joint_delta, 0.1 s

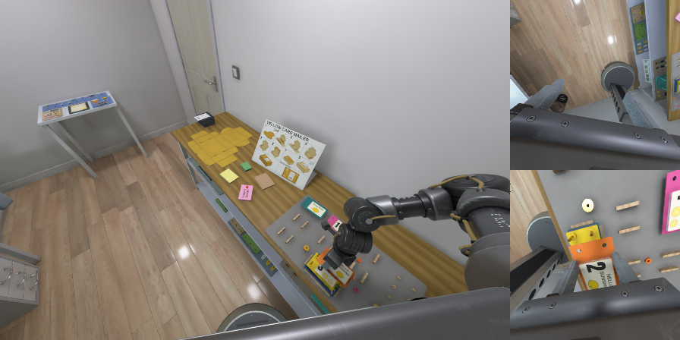R joints 65 53 -111 126 -63 -36 -55, 298 -322 116, 1 0 -100, 54 -84 0, 60. L joints -1 134 11 121 -71 41 134, 349 468 570, 0 0 -100, 0 -100 0, 110. Torso joints 922. Base. Head -7 46. Camera 131 -10 819, 69 -9 -72, -12 -99 0

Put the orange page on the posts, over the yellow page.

R488457497482499490529499 L502500502503500501503500 B500500500
